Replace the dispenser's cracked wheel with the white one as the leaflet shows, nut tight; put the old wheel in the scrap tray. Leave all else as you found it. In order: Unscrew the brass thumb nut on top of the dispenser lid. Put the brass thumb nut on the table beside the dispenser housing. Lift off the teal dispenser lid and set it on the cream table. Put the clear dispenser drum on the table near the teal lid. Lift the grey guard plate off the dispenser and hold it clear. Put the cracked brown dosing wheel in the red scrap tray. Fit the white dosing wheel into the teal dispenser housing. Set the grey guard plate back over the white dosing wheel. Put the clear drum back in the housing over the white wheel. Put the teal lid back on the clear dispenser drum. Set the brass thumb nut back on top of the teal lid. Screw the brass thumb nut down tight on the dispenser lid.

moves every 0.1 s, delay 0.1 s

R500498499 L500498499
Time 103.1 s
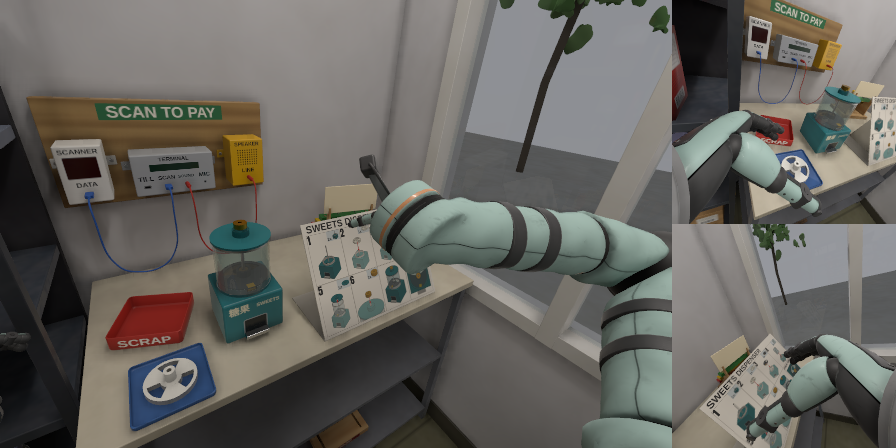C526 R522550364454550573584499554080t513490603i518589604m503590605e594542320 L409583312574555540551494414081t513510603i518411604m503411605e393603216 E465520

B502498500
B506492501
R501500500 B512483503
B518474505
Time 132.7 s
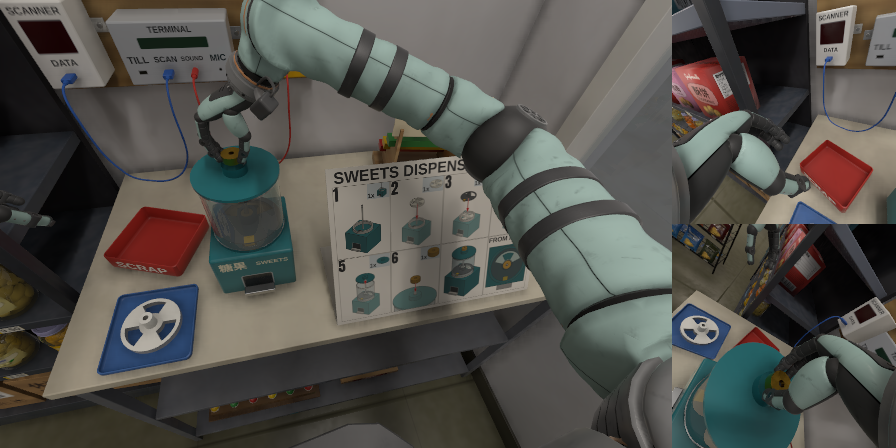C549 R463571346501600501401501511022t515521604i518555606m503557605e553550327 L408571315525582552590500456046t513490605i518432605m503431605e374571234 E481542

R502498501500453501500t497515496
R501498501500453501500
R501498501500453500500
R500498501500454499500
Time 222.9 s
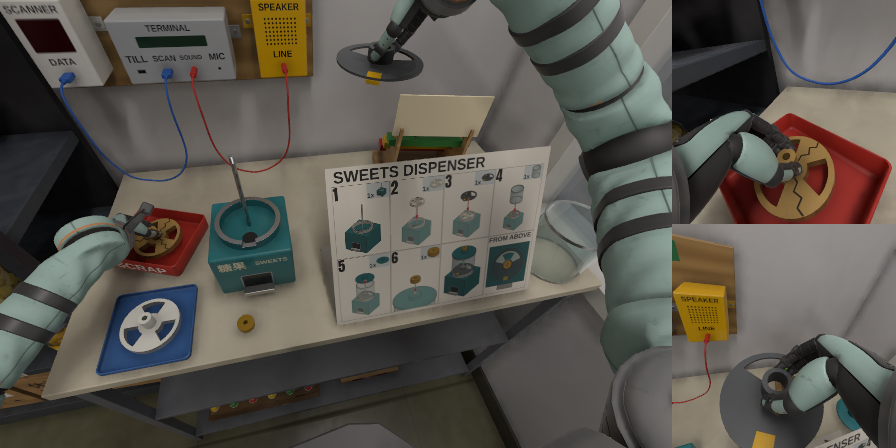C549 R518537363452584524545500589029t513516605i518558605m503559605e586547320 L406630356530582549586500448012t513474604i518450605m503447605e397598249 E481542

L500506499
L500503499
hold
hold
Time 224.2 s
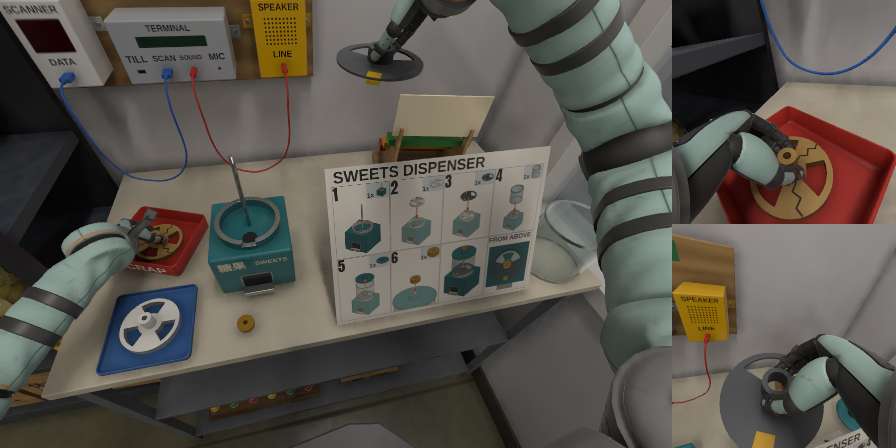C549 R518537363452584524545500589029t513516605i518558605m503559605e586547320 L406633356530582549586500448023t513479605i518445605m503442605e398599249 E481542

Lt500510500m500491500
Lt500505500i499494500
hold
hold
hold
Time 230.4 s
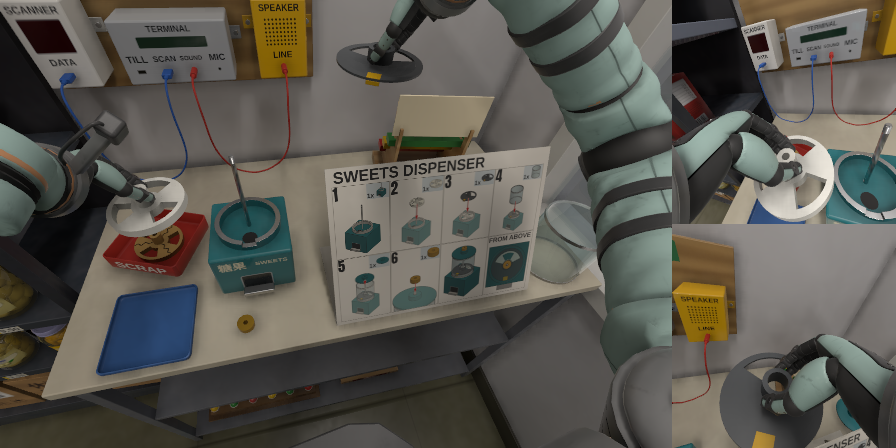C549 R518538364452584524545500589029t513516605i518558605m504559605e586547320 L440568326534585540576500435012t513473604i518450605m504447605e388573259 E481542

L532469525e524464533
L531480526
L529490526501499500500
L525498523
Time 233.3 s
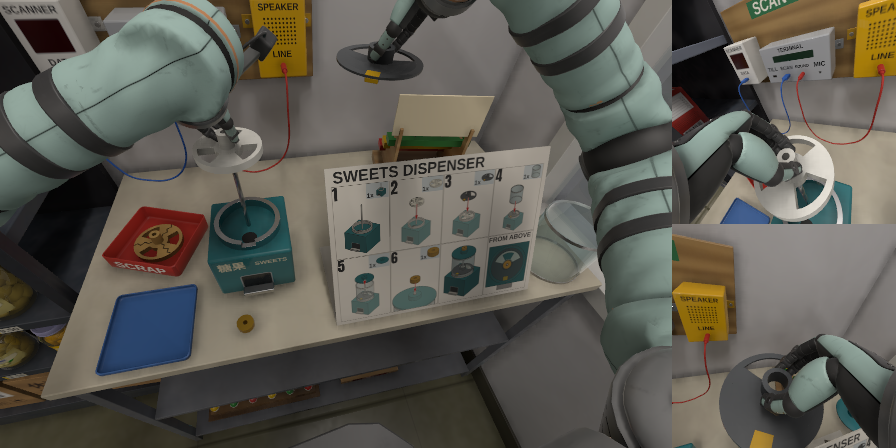C549 R518537363452584524545500589029t514516604i518558605m504558605e586547320 L465562347523589540585501448012t513473604i518450605m504447605e412542282 E481542

L494498499499494500500e502422485
Rt499515497m500495499 L490498499e503464490
L495501498e500494498
L498504499e499504501
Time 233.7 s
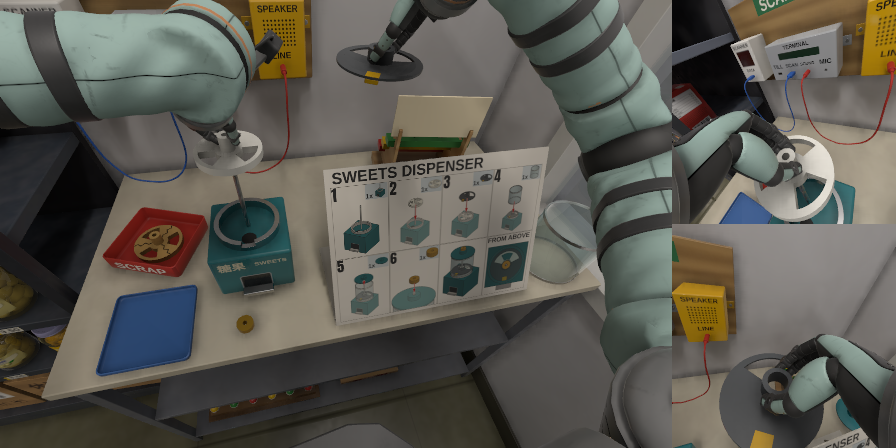C549 R518537363452584524545500589029t513516604i518558605m504559605e586547320 L463563347520589540588501453012t513473604i518450605m504447605e412522278 E481542

L499503499
L500504498
L500502498
L500500498
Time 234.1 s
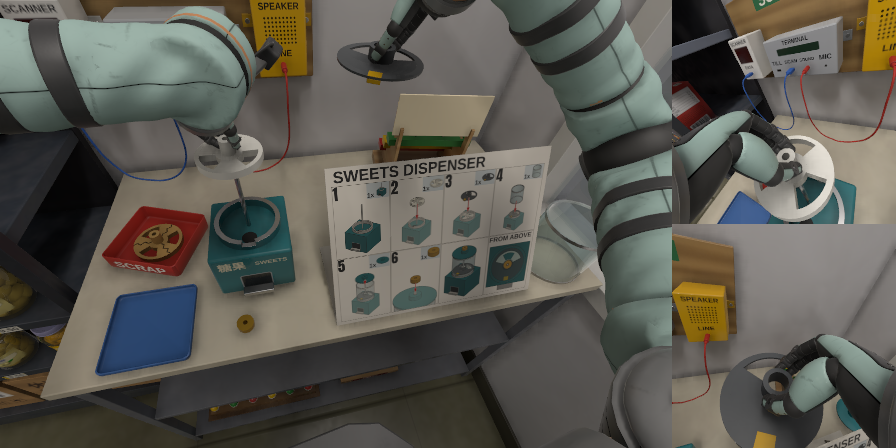C549 R518537363452584524545500589029t512516604i518558605m503559605e586547320 L463565347521589540588501452012t513473604i518450605m504447605e412522278 E481542

Lt503481493i499511496m500509496
hold
hold
L499508498500505500500
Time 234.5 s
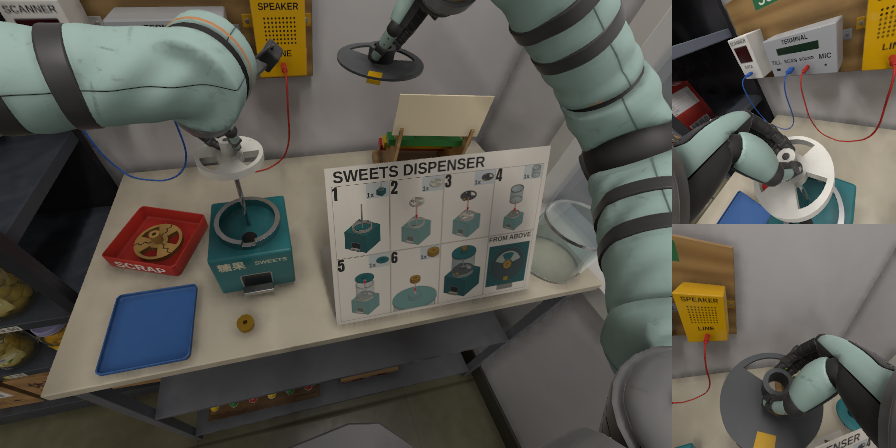C549 R518537363452584524545500589029t512516604i518558605m503559605e586547320 L463566347521589540588501452012t514473604i517450605m503447605e412523278 E481542

L499518498500511500500
L498525498500513500500
Rt502515497m500494498 L499529499500512500500
L499531499500509500500
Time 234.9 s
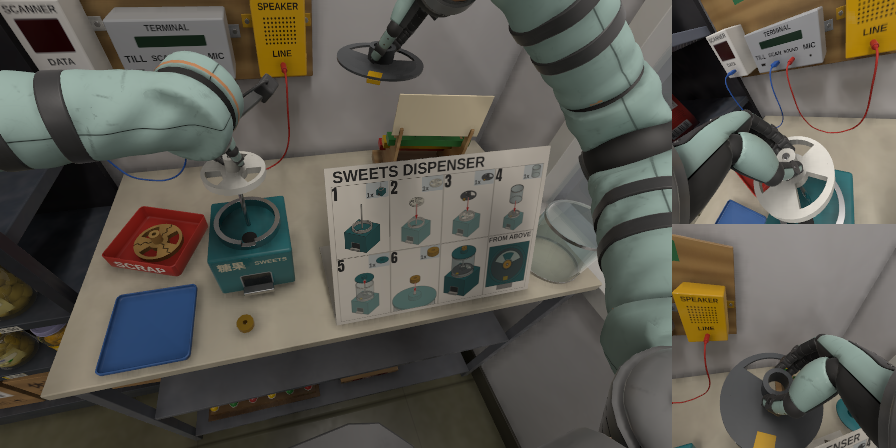C549 R518537363452584524545500589029t512516604i518558605m503559605e586547320 L463575347526590536580501439012t514473604i517449605m503447605e408530278 E481542

L499531498
L500531498500498500500
L500531498500494500500t500481493i500512496m501507497
L500529498501492500500
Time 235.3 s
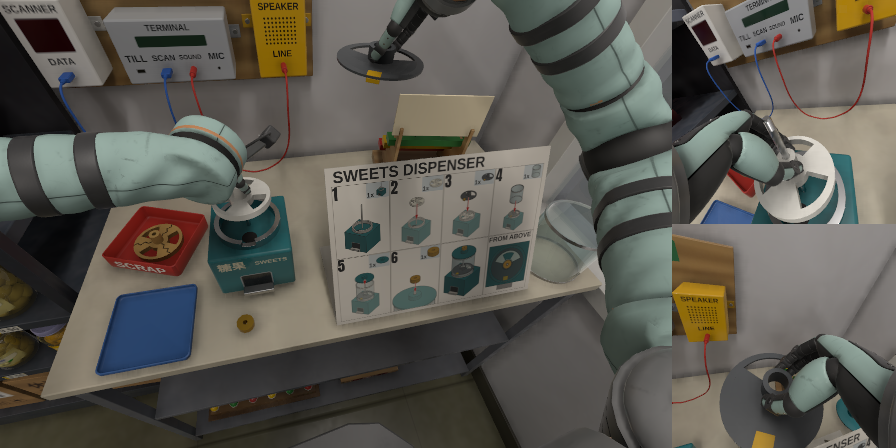C549 R518537363452584524545500589029t513516604i518558605m503559605e586547320 L463589347527590535578501437012t515473604i517450605m503448604e406539278 E481542

L500527498501491500500
L500522498500492500500e507531504
L500517498500495500500e503542500
L499513498e501530498
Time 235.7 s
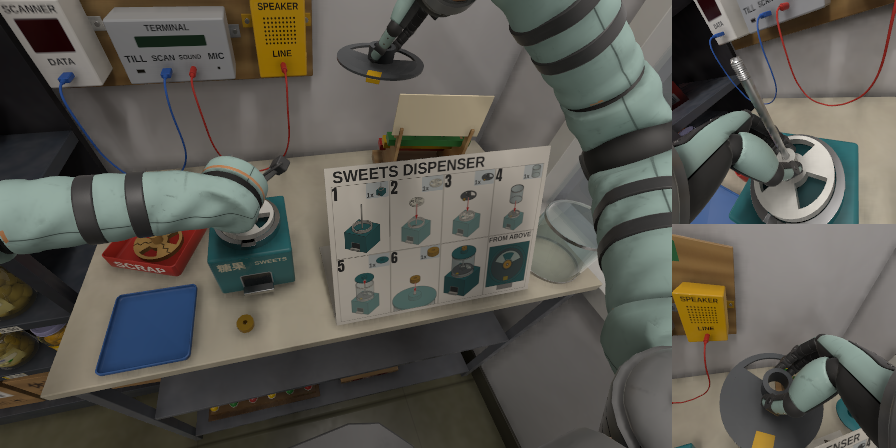C549 R518537363452584524545500589029t513516604i518558605m503559605e586547320 L463601347523589538585501447012t514473604i518450605m503447605e409549281 E481542

L499508498e501514499
L499503498
hold
hold
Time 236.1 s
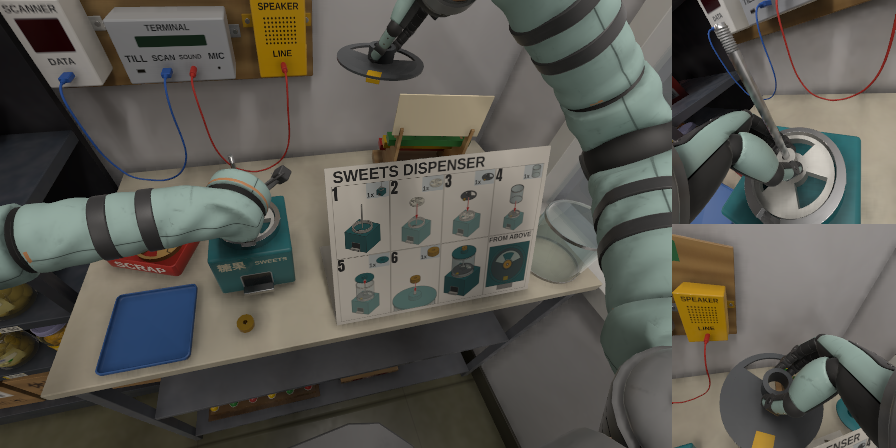C549 R518537363452584524545500589029t513516604i518558605m503559605e586547320 L463604347523589539585501448012t514473604i518450605m503447605e409557280 E481542

hold
L499498499
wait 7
Lt500482494i499511496
Lt500491497i499505498m500504498
Lt500501500i500499500m500499500
hold
Lt500501500i500498500m500498500
Lt500501500i500498500m500498500
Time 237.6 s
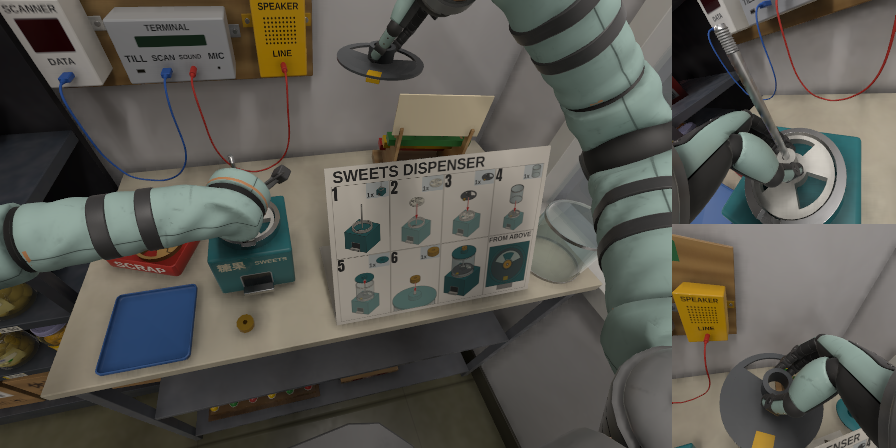C549 R518537363452584524545500589029t513516604i518558605m503559605e586547320 L463604347523589539585501447017t514476605i518448605m503445605e409557280 E481542

Lt500503500i500497500m500497500
Lt500509500i500490500m500491500
Lt499514500i500485500m500486500
Lm500489500
hold
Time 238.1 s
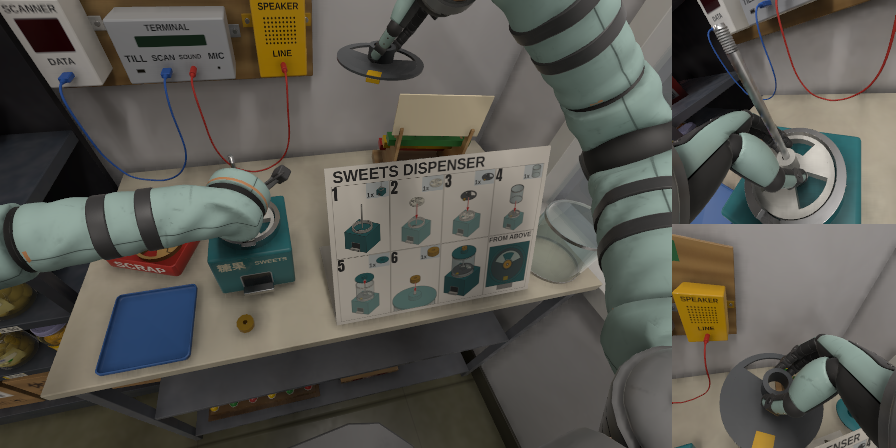C549 R518537363452584524545500589029t513516604i518558605m503559605e586547320 L463604347523589539585501447037t513485605i518437606m503435605e409557280 E481542

Lt500503500
hold
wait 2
R499495498 L498492496e497502498
R499492498e499494500 L496483491e493507495
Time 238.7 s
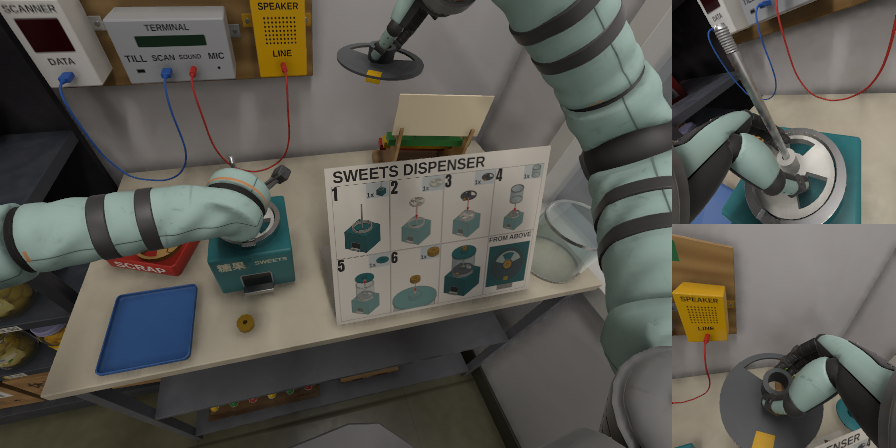C549 R518537363452584524545500589029t513516604i518558605m503559605e586547320 L463604347523589539585501447046t513490605i518432605m503431605e409557280 E481542

R499488498e501488499 L489475484500499499500e486517489
R499484498e500486499 L478470479501498498500e480528483
R489479495500497500500 L468470477503498498500e476528477
R472474490500494500500 L461473476503498499500e471517474
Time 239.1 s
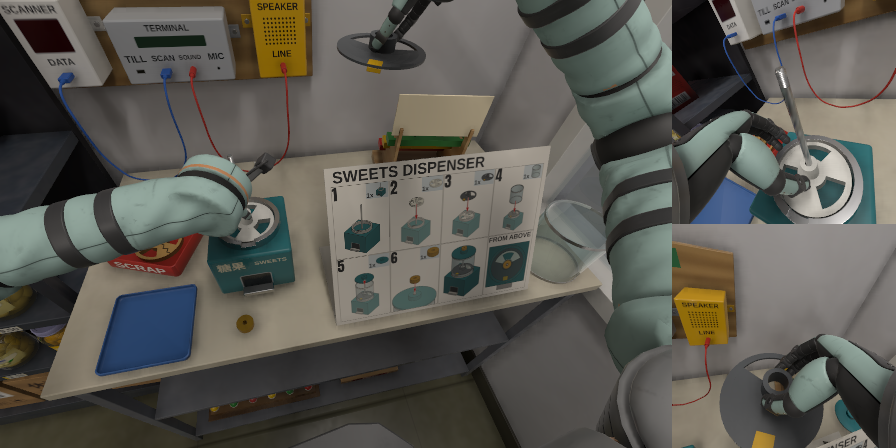C549 R518533363452584524545500589029t513516604i518558605m503559605e586541319 L458594341524589540586500449046t513490605i518432605m503431605e403564275 E481542

R459481487501492500500 L457476475503498499500e467503471
R453496485501491500500t501516497i499489497m501494498 L456479475503498498500e465495468
R452508484500491501500t501518496i499488496m501493497 L455480475502497498500e466492465
R454516485500491501500t501520496i499487496m501492497 L455482475502497499500
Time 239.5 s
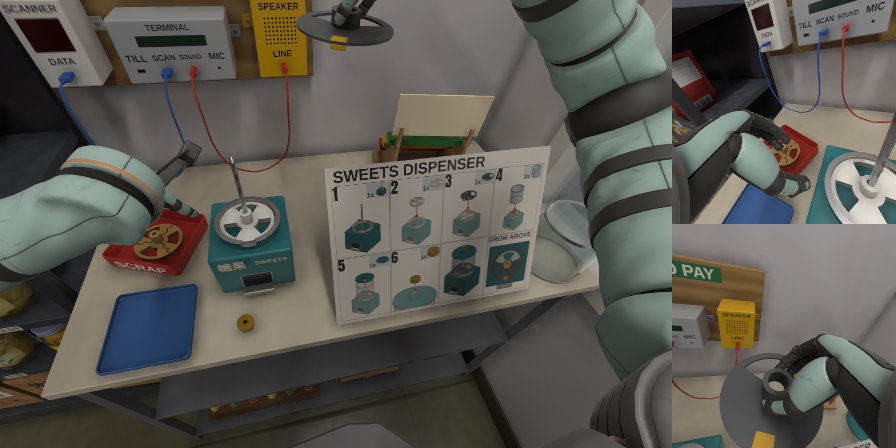C549 R502527359450584519534500594029t513516604i518558605m503559605e575536323 L440584331525586545587500451046t513490605i518432605m503431605e389567263 E481542

R456522486500491500500t501521495i499487496 L457483477502498499500
R458526486500491500500t501515498i499491498m500495499e468525506 L460484478502498498500
R461529486500491501500t501515497 L464486480502498498500
R463531488500491501500 L469487483502498499500
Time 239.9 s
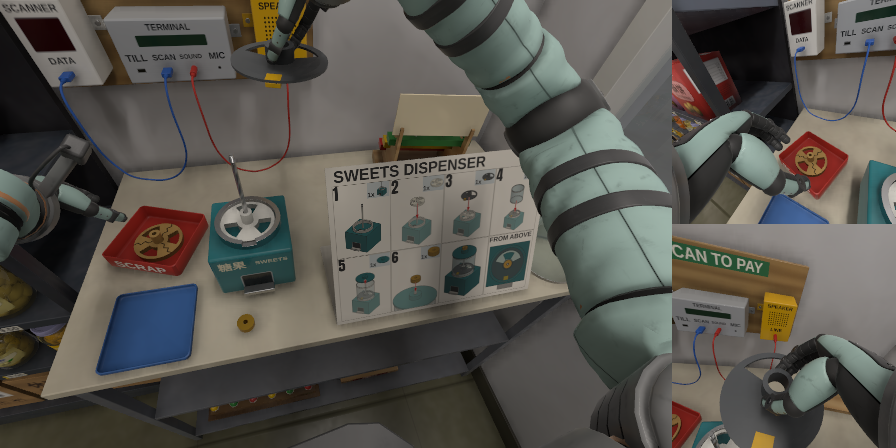C549 R482537353448584512521500598029t513516605i518557605m504558605e561543326 L421577322526584548589500454046t513490605i518432605m503431605e376562245 E481542

R468532490500492501500 L475489486
R474532491500492500500t501516497i500490497m500494498 L481491489501499500500
R482530493500493500500t501515497i500491497e484535495 L488493493
R488527495500494501500e489535494 L496496496
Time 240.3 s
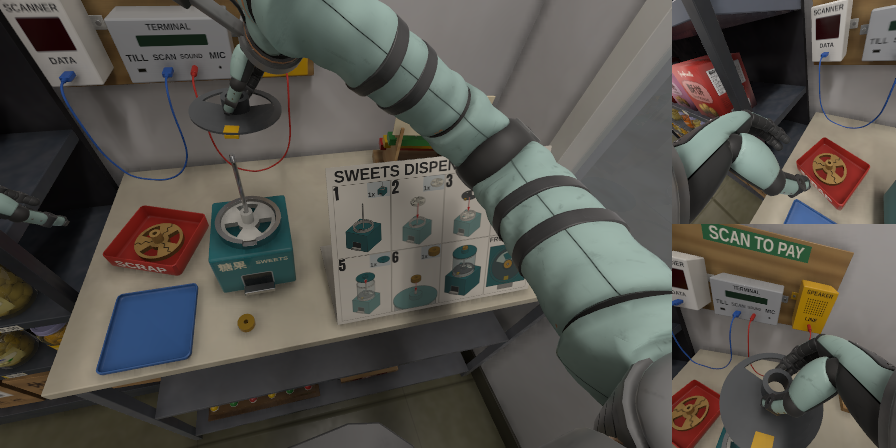C549 R467551348446584504509500600029t513516605i517558605m504558605e552555327 L409572316526582551590499456046t513490605i518432605m503431605e371559231 E481542

R494528497m500495498e497529494
R499530499e503526494 L502499500500500500500
R502535499
R502541499 L501498499
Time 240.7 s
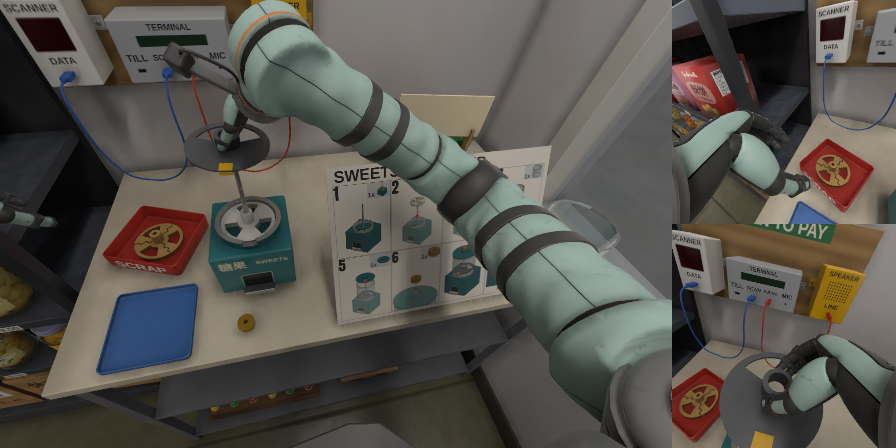C549 R463565347446584502503500600029t513516605i518557605m504558605e550569324 L408572315526582551590499456046t513490605i518432605m503431605e370558229 E481542

R501542499
R501539499
R502533499
R502528499
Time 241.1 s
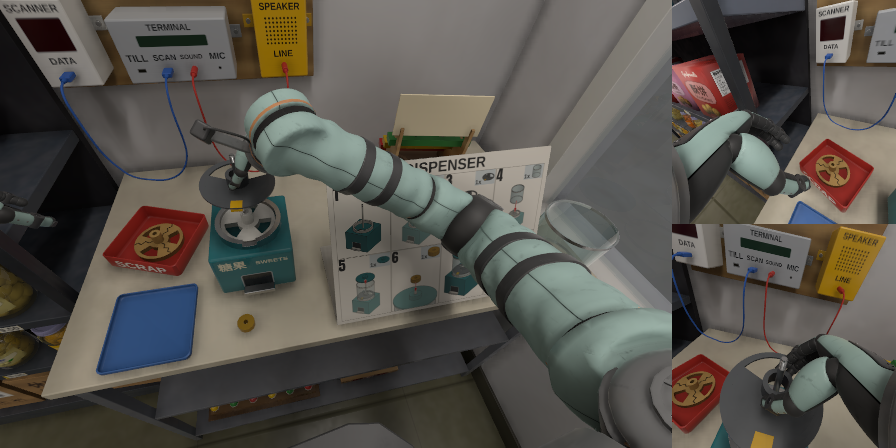C549 R463583347446584502503500600029t513516605i518557605m504558605e553581320 L408572315526582551590499456046t513490605i518432605m503431605e370558229 E481542

R502523499
R501517499
R501510500
hold
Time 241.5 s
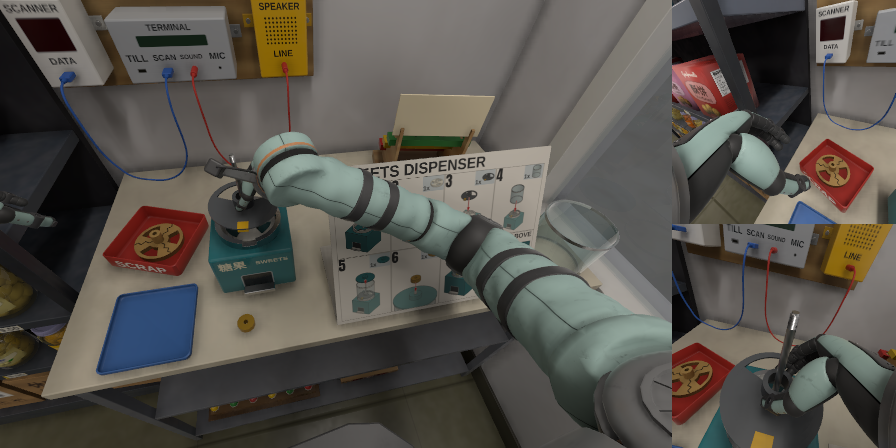C549 R463594347446584502503500600029t513516605i518557605m504558605e555587317 L408572315526582551590499456046t513490605i518432605m503431605e370558229 E481542

hold
hold
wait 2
R503498499 L503499500
hold
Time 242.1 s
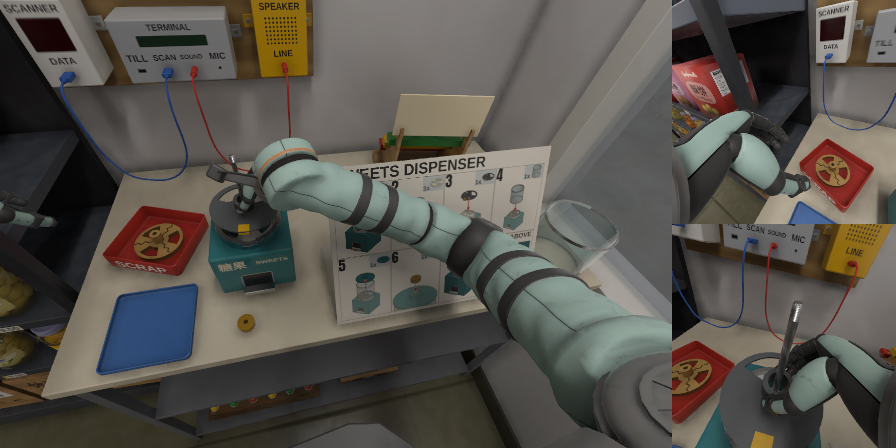C549 R463595347446584502503500600029t513516605i518557605m504558605e556588316 L408572315526582551590499456046t513490605i518432605m503431605e370558229 E481542

hold
hold
R501499500500499499500
R500501500500497497500
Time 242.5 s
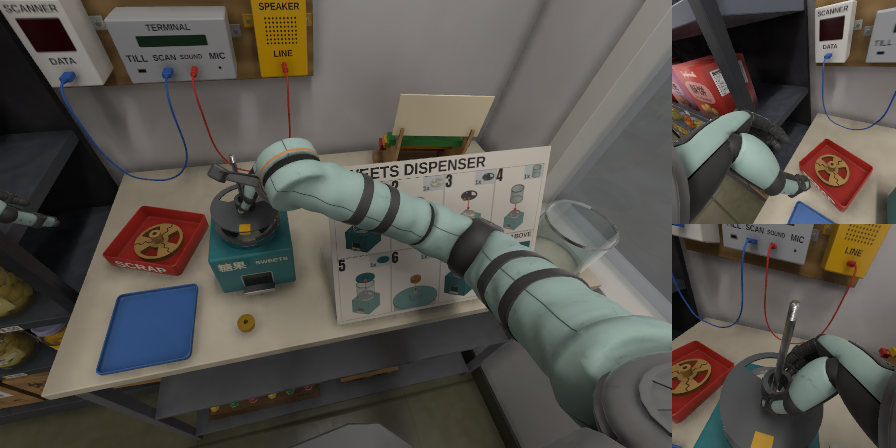C549 R464595347446584501503500600029t513516605i518557605m504558605e556588316 L408572315526582551590499456046t513490605i518432605m503431605e370558230 E481542

R499502500499497496500
R499502500499497496500
R500503500500497497500
R501504499
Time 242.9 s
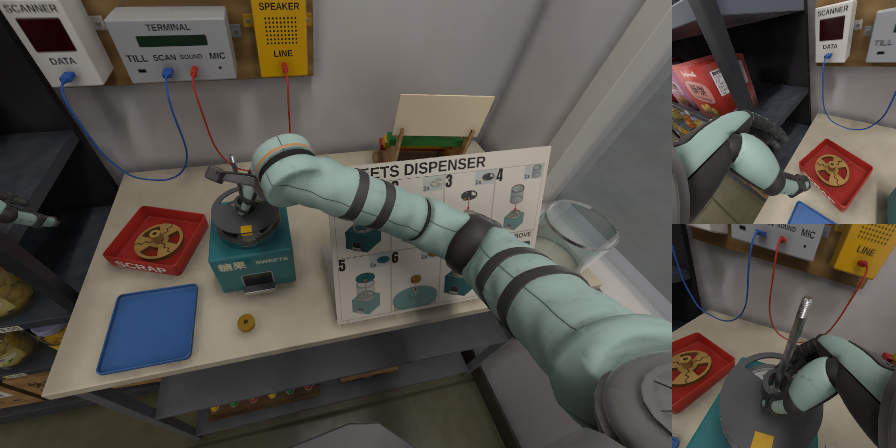C549 R463597348451587498498501600029t513516605i518557605m504558605e555586317 L408572315526582551590499456046t513490605i518432605m503431605e370558230 E481542

R501504499
R501504499
R502504499
R502504500 L501498499
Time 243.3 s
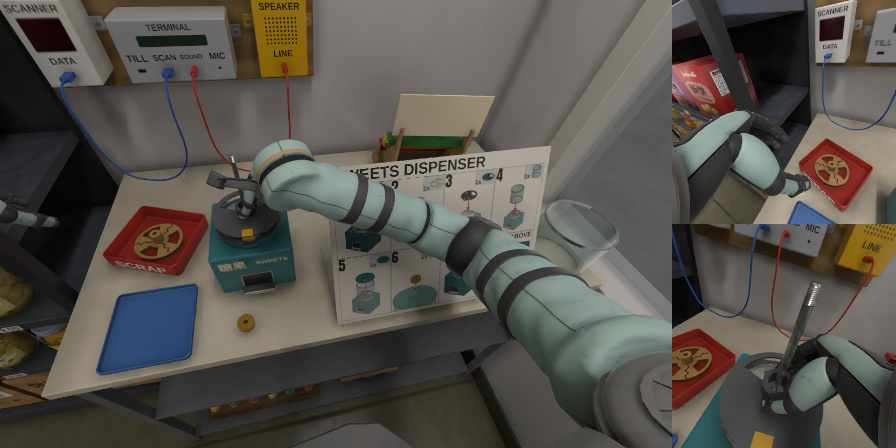C549 R463600348451587498498501600029t513516605i518557605m504558605e555587317 L408572315526582551590499456046t513490605i518432605m503431605e370558230 E481542

R501504500
R501504499
R501504499
R501504499
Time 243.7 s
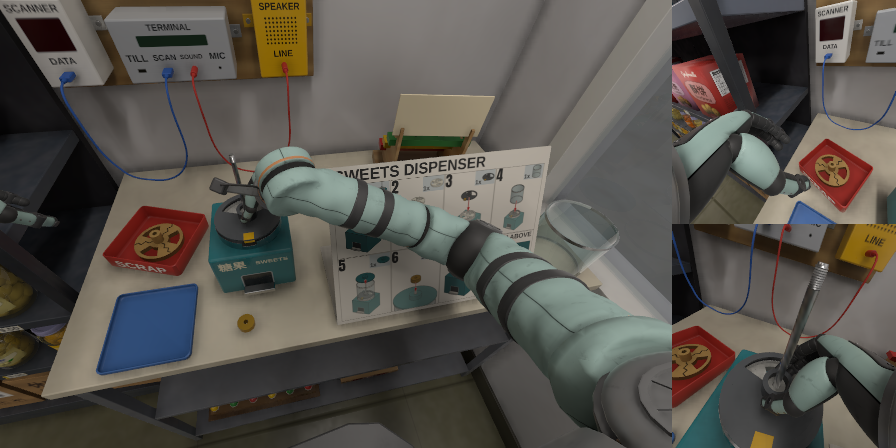C549 R463602348451587498498501600029t513516605i518557605m504558605e556588316 L408572315526582551590499456046t513490605i518432605m503431605e370558230 E481542

R501502499
R501500499
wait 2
Rt500511498i500494499m500496499
Rt500503500i500498500m500499500
Rt500499500i500501500m500501500
Rt500499500i500501500m500501500
Rt500498500i500502500m500502500
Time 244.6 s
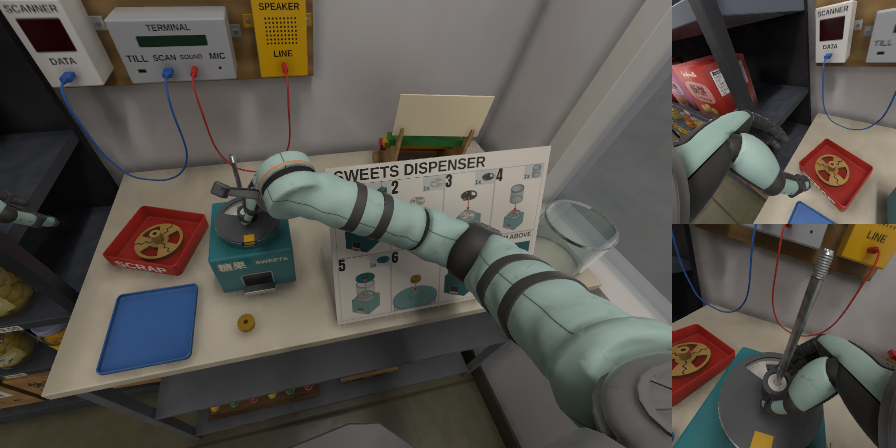C549 R463603348451587498498501600032t513514605i518558605m503559605e556589316 L408572315526582551590499456046t513490605i518432605m503431605e370558230 E481542

Rt500498500i500503500m500503500
Rt500494500i500507500m500507500
Rt500491499i500511500m500511500
Rt500493499
Rt500497500
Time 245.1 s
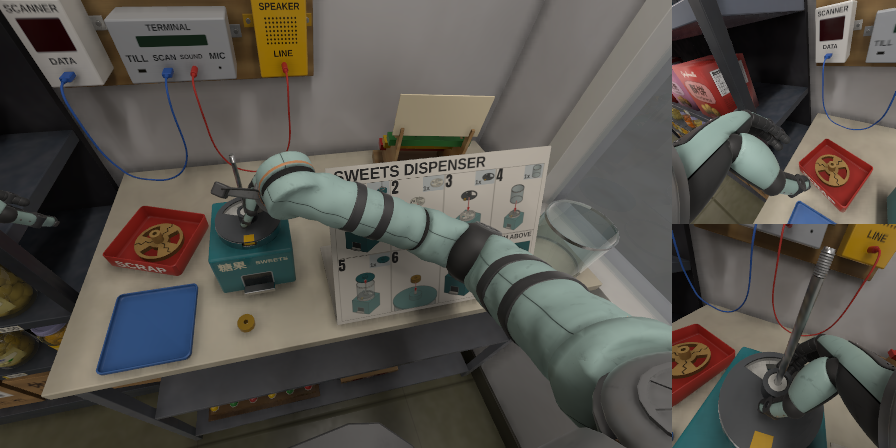C549 R463604348451587498498501600047t513508605i518567605m503568605e556589316 L408572315526582551590499456046t513490605i518432605m503431605e370558230 E481542

hold
Rt500501500i500501500
R503496499t500501500
R508487499
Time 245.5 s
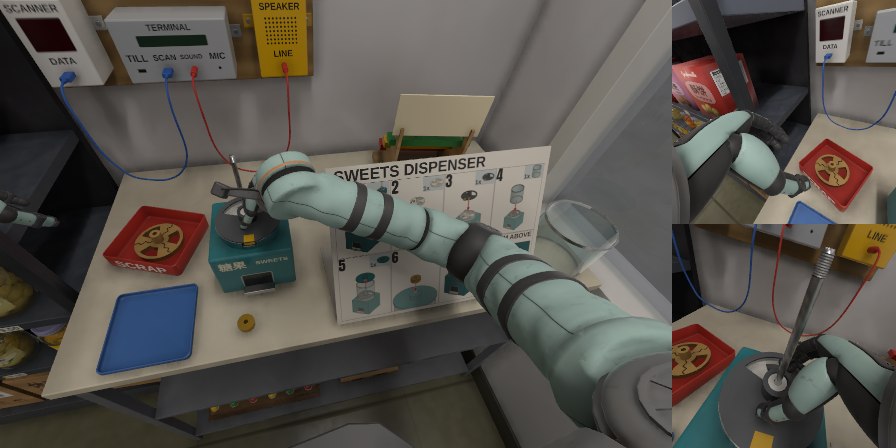C549 R463604348451587498498501600052t513507604i518571605m503571605e556589316 L408572315526582551590499456046t513490605i518432605m503431605e370558230 E481542

R513476499500501500500
R519465498501504499500
R524459498502506499500e509480510
R529457498503506500500
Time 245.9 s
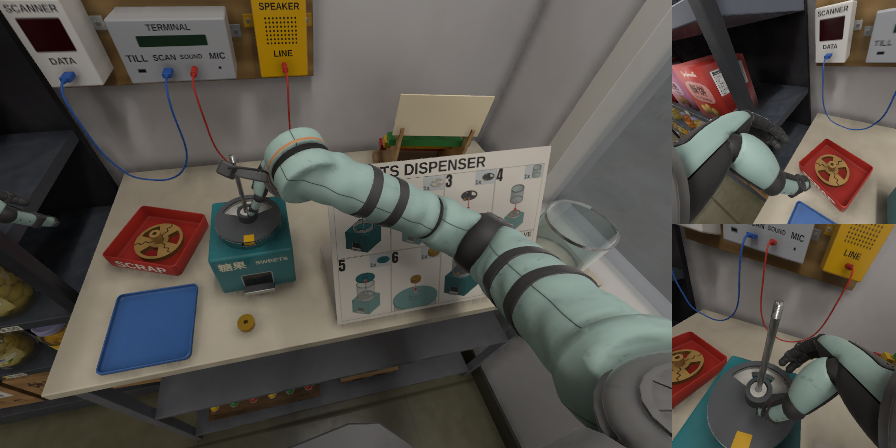C549 R470592347452588501502500600052t513507604i518571605m503571605e558586317 L408572315526582551590499456046t513490605i518432605m503431605e370558230 E481542

R534457498504506499500
R538460500504507499500
R541464501503507499500
R545468501503507499500
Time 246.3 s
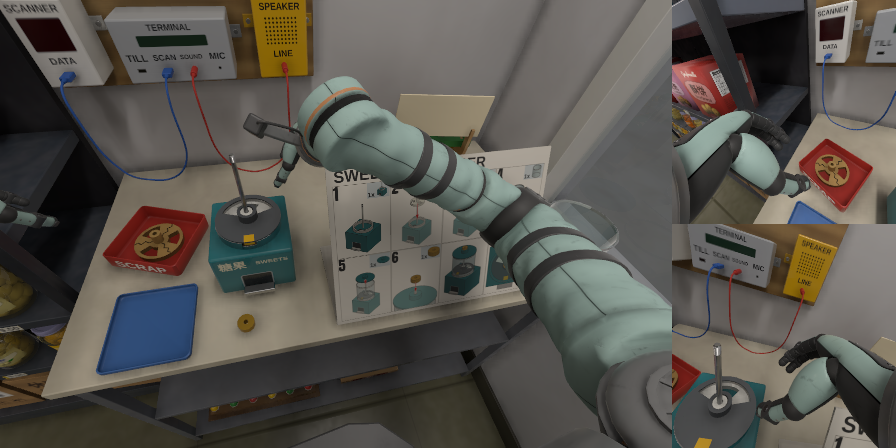C549 R485575348453587511511494599052t513507604i518571605m503571605e567576321 L408572315526582551590499456046t513490605i518432605m503431605e370558230 E481542

R547471501503507499500
R549475502503507499500
R550479502503507500500e540486487
R551483502503507500500e540491483
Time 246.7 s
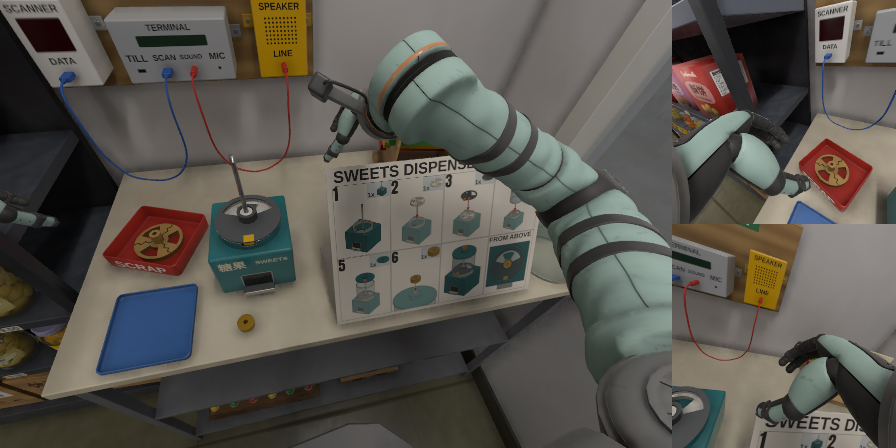C549 R505563349455587519521489597052t513507604i518571605m503571605e583566320 L408572315526582551590499456046t513490605i518432605m503431605e370558230 E481542

R553486502503507499500e541492478
R554489503503508499500e540496474
R554492502503508499500e538500470
R553496501504507499500e536506467
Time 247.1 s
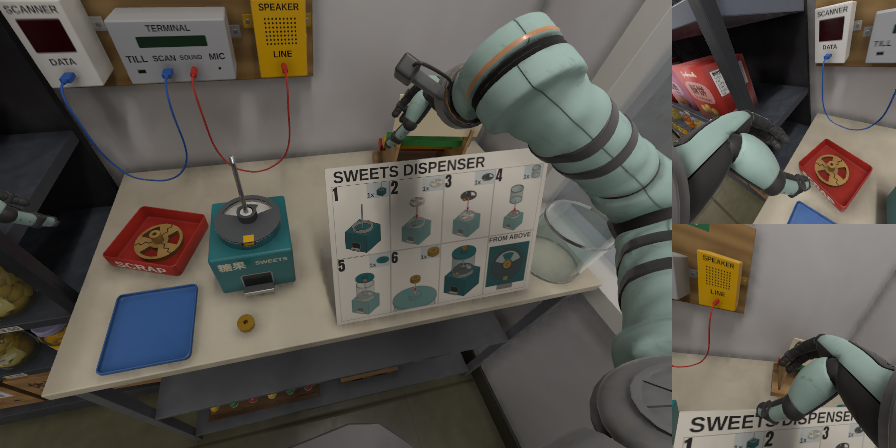C549 R528558350457586528532485594052t513507604i518571605m503571605e601563310 L408572315526582551590499456046t513490605i518432605m503431605e370558230 E481542

R554499501504507499500e531512465
R554502501503507499500e525521465
R553504501503508499500e517528467
R553508500503508499500e510535467
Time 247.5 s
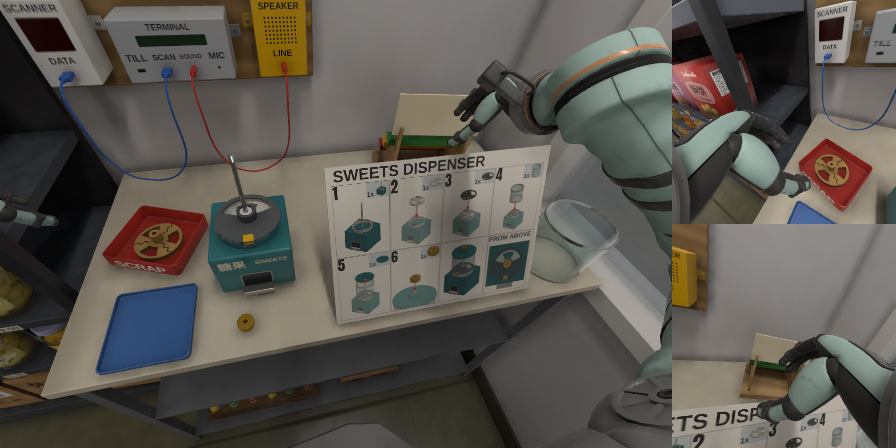C549 R551558351461585537540480589052t513507604i518571605m503571605e615568295 L408572315526582551590499456046t513490605i518432605m503431605e370558230 E481542

R553511499504508499500e504540467
R552514498504508499500e499542467
R551517497503508498500e495541468
R550520495503508498500
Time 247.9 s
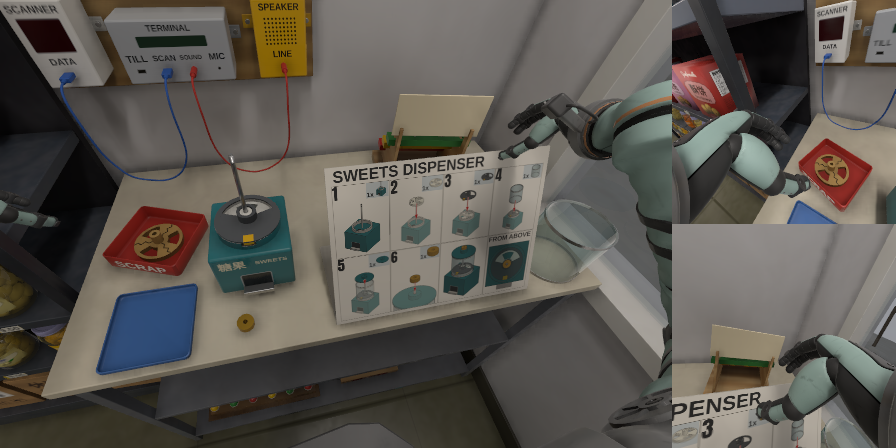C549 R574564351466582545550475583052t513507604i518571605m503571605e617586280 L408572315526582551590499456046t513490605i518432605m503431605e370558230 E481542

R549524494503508499500
R548527492503508499500
R545529491503508499500
R542532489504508499500
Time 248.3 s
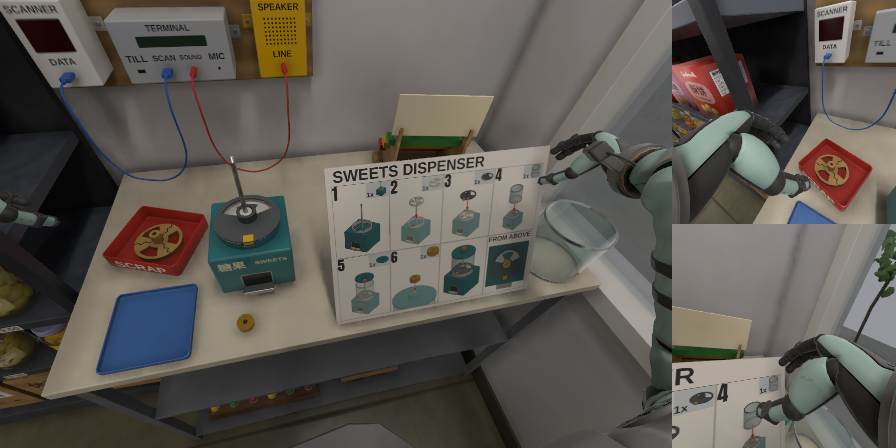C549 R595575349472581552558471576052t513507604i518571605m503571605e612601265 L408572316526582551590499456046t513490605i518432605m503431605e370558230 E481542

R539535488504508499500
R534535487503507499500
R528533487502506499500e476519472
R522530487502506499500
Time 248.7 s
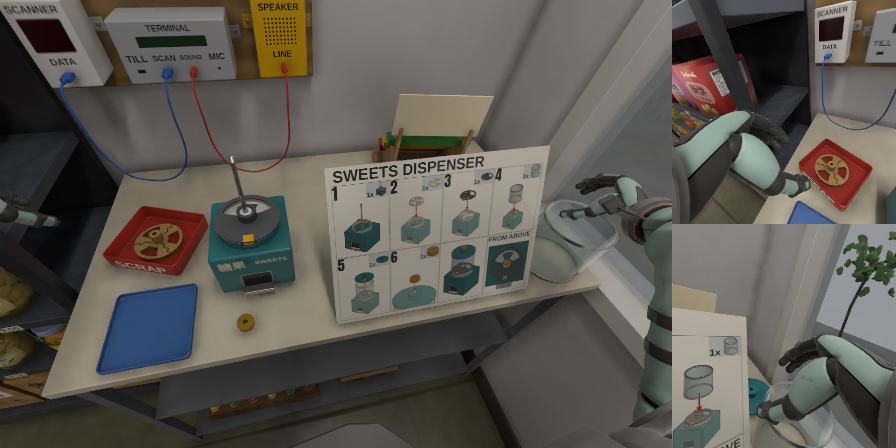C549 R611590345478578559565467568052t513507604i518571605m503571605e603613249 L408572316526582551590499456046t513490605i518432605m503431605e370558230 E481542

R518526488502505499500
R513522489502504499500
R509517491502503500500
R505508495501502500500
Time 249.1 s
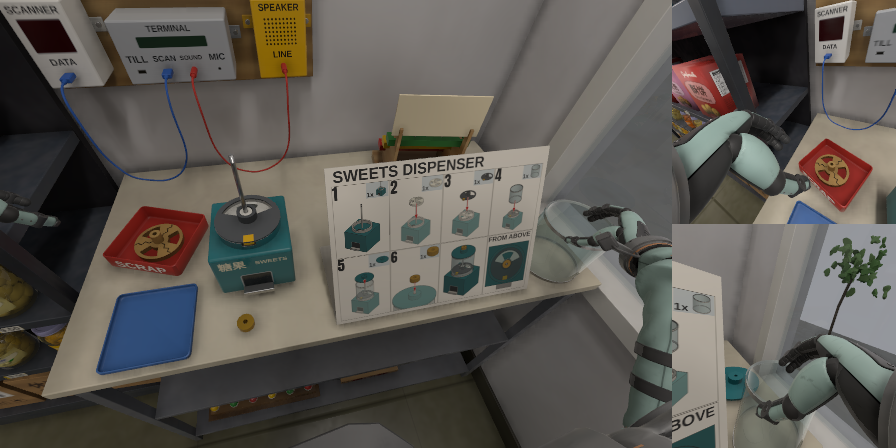C549 R618601340483576562569464563052t513507604i518571605m503571605e594618240 L408572316526582551590499456046t513490605i518432605m503431605e370559230 E481542

hold
hold
hold
R500499499
R500502499t500504500i500496500m500497500
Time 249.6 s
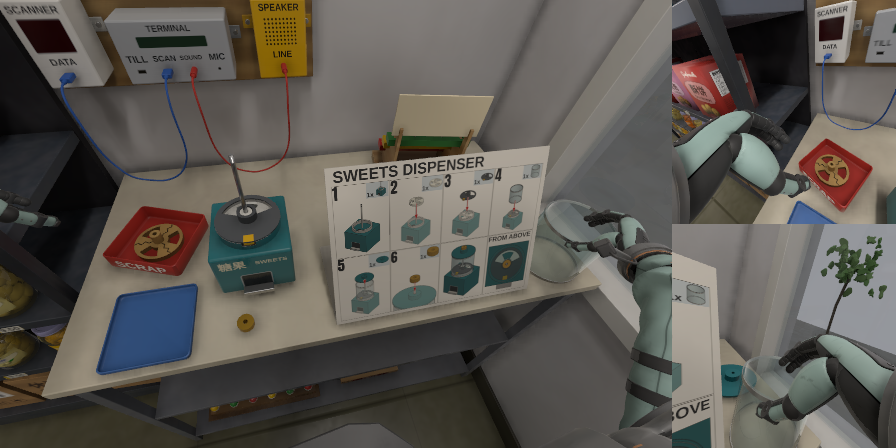C549 R619603339484576563570464562052t513507604i518571605m503571605e592619238 L408572316526582551590499456046t513490605i518432605m503431605e370559230 E481542

R500512500t500505500i500494500m500495500
R500521500500499501500t500505500
R500524500t500505500i500495500m500495500
R501522499500500500500t500504500i500495500m500495500
